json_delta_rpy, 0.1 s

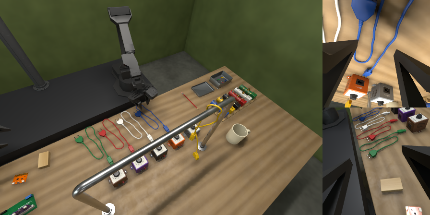R 246 -118 216, 20 88 -43, 98 -18 9, 66. L 282 448 79, 27 7 -96, -26 97 -1, 48. Camera 763 170 782, -47 40 -79, 56 82 8

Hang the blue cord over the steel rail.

{"left": {"position": {"x": 0.5, "y": -0.6, "z": -3.1}, "rotation": {"roll": -0.2, "pitch": 0.0, "yaw": 0.2}, "grip": 0.40}}
